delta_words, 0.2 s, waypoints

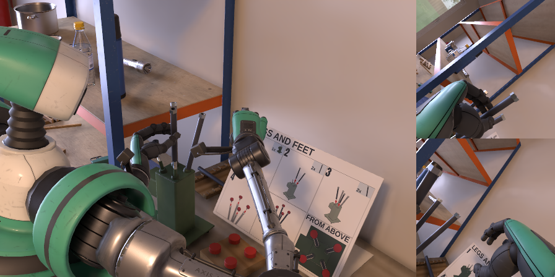R 79 552 1020, 0 70 71, 8 -71 70, 44, tips 15 17 124, 24 76 125, 6 76 125, -10 40 67, -21 39 60. L -79 540 1010, 78 -12 61, 62 18 -76, 10, tips 15 -33 124, 24 -58 126, 6 -58 125, -10 -43 56, -22 -42 51. Base. Camera 897, 1 48 88, 100 -1 0

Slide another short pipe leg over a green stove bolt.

R right 0 open 1t500500500i500500500m500500500r500501500l501500500 L right 1 down 6 away 1 tipaway 0 close 10t501490497i499504498m500504498r500500500l500500500
